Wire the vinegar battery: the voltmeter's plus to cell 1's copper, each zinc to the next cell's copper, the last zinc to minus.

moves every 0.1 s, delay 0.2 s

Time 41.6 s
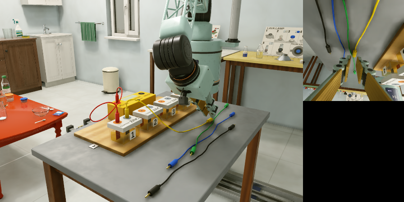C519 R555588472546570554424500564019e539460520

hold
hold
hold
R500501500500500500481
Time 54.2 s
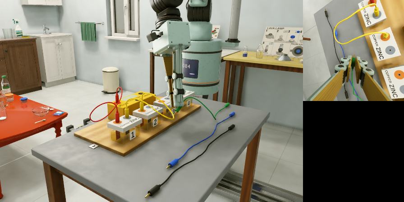C519 R521566451513593465464537586012e533397552

R478490516507510484500
R476491514507510484500
R475493513507511484500
R475495512507511484500
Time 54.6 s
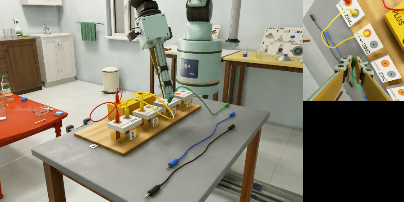C519 R514562458526592471484534593012e524397555

R476498511507510484500
R477500509507510485500
R480503507507511485500
R484506506506511484500
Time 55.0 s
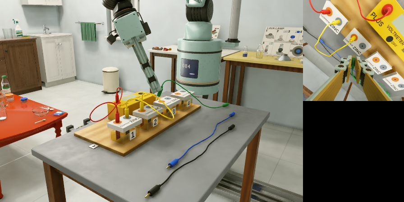C519 R502559463544586476508523597012e507406558

R487509505506511484500
R490512503506511484500
R494513502506509486500
R497512501504507489500
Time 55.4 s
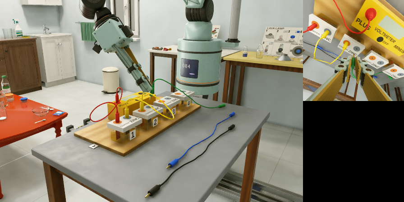C519 R496561466558578476527509596012e495417557

R499508500502505494500
hold
hold
hold
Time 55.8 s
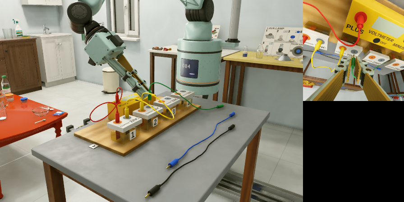C519 R495565466566571474536500593012e490424556

R500503500
R500506500
R500509500500500499500
R500509500
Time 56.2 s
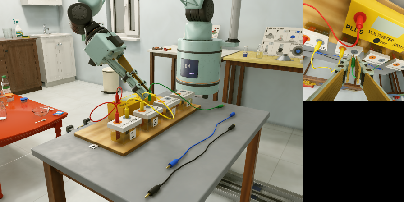C519 R495566466565571474536500593012e490424556

R500510500500500500500
R500509500
R500510500
R500510500501500501500
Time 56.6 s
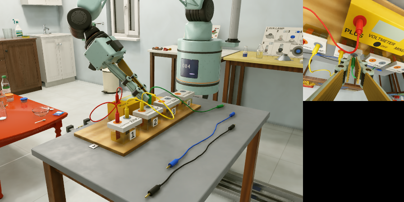C519 R495570466566570474536500593012e489427555

R500510500501500502500
R500511500
R501509500
hold
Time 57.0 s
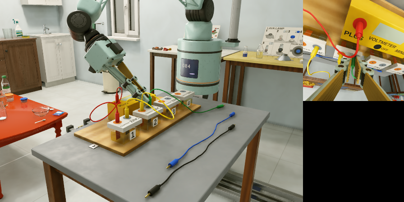C519 R495572466566570474536500593012e488429555

hold
R500504500500500501500
R500500500500500500512
hold
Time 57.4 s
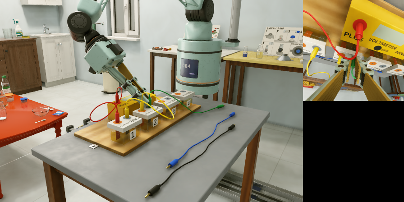C519 R495572466566570474536500593012e488429555

hold
hold
R499498501
R494490505498495501500
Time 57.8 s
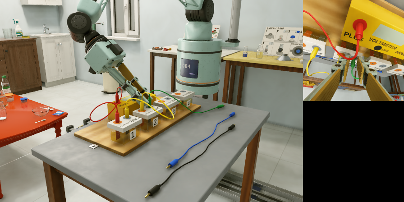C519 R495572466566570474536500593024e488429555

R491481511497490502500
R499476520497485503500
R514477528497483503506
R531484532499483502500
